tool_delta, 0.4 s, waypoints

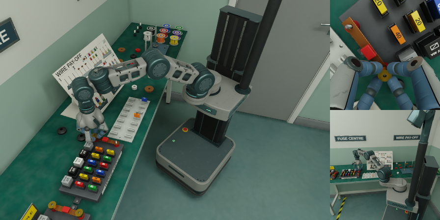R -274 803 648, 0 100 0, -100 0 5, 19, tips 0 -19 156, 18 0 156, 0 19 156, -20 0 156. Base. Camera 869, 3 70 71, 100 -5 0

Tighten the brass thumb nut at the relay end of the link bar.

R498500499501500603485t500514492i480500488m500479488r522500487 B500500500
